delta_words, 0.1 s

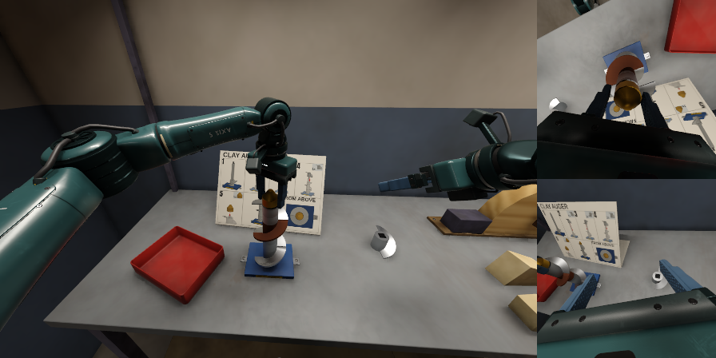R 309 207 342, -22 64 74, 96 0 29, 110. L 7 277 379, 0 100 1, -79 -1 61, 52. Base. Camera 1410, 0 50 87, 100 0 0

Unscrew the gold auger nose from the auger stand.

R right 0 L down 1 cw 6 close 17 B500500500
